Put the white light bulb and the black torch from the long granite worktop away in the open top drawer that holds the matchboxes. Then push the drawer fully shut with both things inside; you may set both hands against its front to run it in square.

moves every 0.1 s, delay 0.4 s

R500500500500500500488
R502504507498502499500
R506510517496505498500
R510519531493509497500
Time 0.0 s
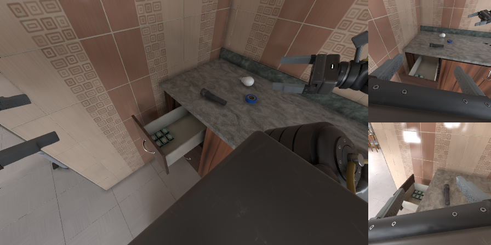C550 R577556349419525553548476584110e639588272 L434549296559526576574520436110e359570211

R514527542490513495500
R516532550488516494500
R518533552487517493500e507476522
R519533552487517493500e507472522
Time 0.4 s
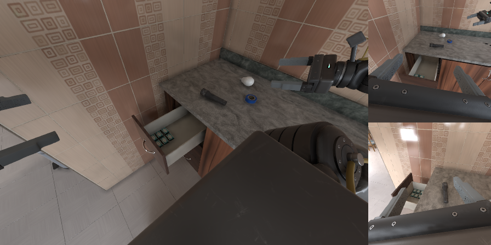C550 R579559355423529556552478583098e640586274 L434549296559526576574520436110e359570212

R519534552487517493500e505471528
R519535553487518494500
R519534553487518494500
R519533552487518493500
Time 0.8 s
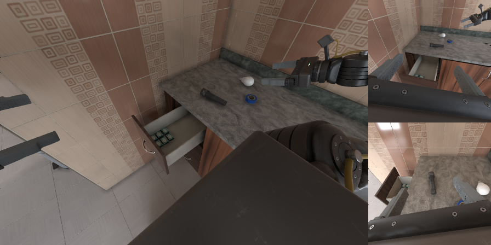C550 R586572374438545564566487574098e642577282 L434549296559526576574520436110e359570211

R519533551487517493500
R519534551486517493500e488477550
R520534552486518493500e483479553
R519533552487518493500
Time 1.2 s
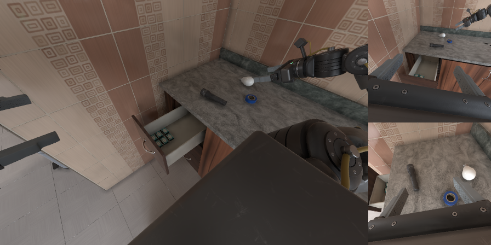C550 R592583392454558567579492561098e643570291 L434549296559526576574520436110e359571211

R519533551487518493500
R519532549487517493500
R518531547488517493500
R515527541490515494500
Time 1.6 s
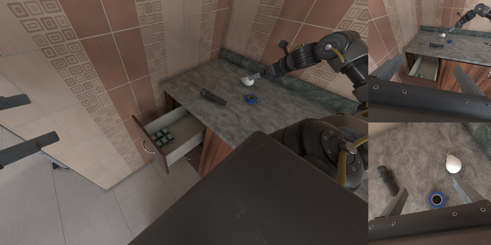C550 R600597414476575562591495541098e637559315 L434549296559526576574520436110e359570211

R512520532492512495500
R508512520495507497500
R504504509498503498500
hold
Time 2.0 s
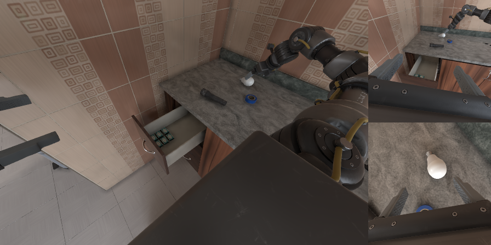C550 R607609431494585552597493523098e624551336 L434549296559526576574520436110e359571211

hold
hold
R499510506500500500490
R499520511
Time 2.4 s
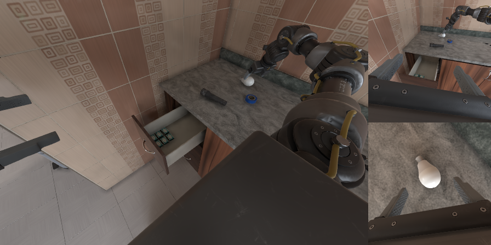C550 R609613436500588548598491517098e617550343 L434549296559526576574520436110e359571211

R499529515
R500530516
R500526514
R500519511
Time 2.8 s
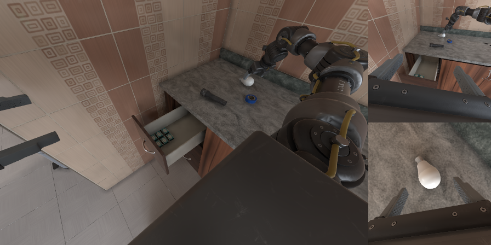C550 R609616438500588548598491517093e615550345 L434549296559526576574520436110e359571212

R500514508
R500511507
R500507504
hold
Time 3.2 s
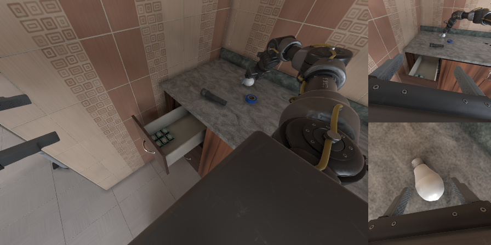C550 R609626443500588548598491517088e608553350 L434549296559526576574520436110e359571211

R500500500
hold
hold
R500500500500500500494
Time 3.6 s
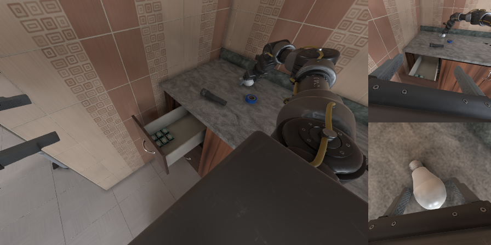C550 R609629445500588548598491517088e606554352 L434549296559526576574520436110e359571211

hold
hold
R500499499500500500494
hold
R500500500500500500494
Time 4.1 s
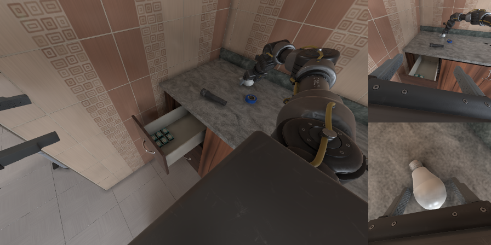C550 R609629446500588548598491517088e606554352 L434549296559526576574520436110e359571211

hold
R500500500500500500494
hold
R500499499500500500494
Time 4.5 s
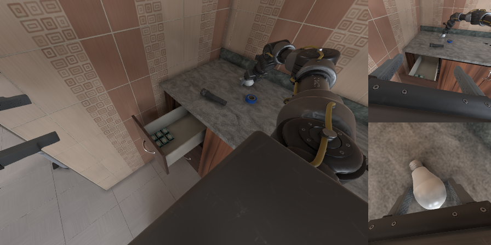C550 R609629445500588548598491517070e606554352 L434549296559526576574520436110e359571211

hold
R500500500500500500494
hold
R500500500500500500494
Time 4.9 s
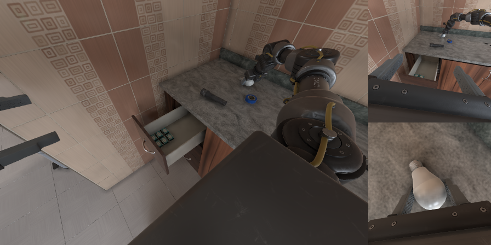C550 R609629445500588548598491517064e606554352 L434549296559526576574520436110e359571211

R499494499
R497483496
R488472492500501500500
R474465486500502500500
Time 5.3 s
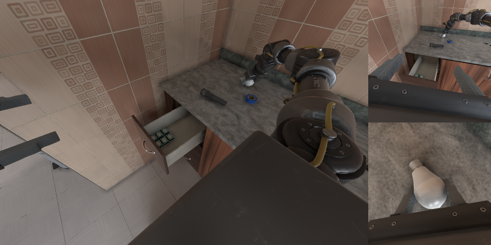C550 R609629445500588548598491517057e606554352 L434549296559526576574520436110e359571211

R460466482500503500500
R451472479500503500500
R447482477499503500500
R446490475499502500500
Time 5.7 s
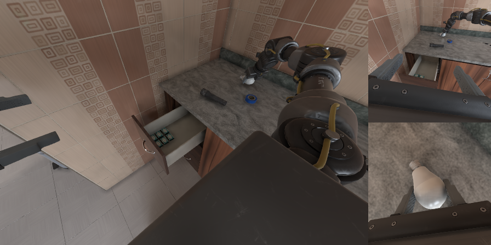C550 R608624444500588548598491517057e608552350 L434549296559526576574520436110e359571211

R444496474499502500500
R444499473500503500500e489495508 Le500499500
R444500473500503500500e484494512
R444500473499503500500e480493513
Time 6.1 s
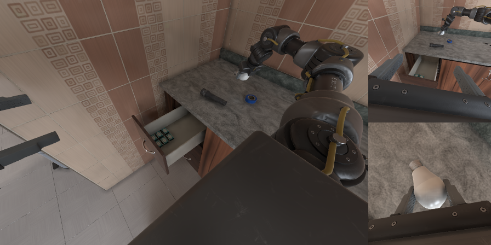C550 R589613436503588548599490512057e612549347 L434549296559526576574520436110e359571211

R444501472499503501500
R444501473499503500500e469491519
R444501473499503500500e464485520
R444500473499503500500e459478520
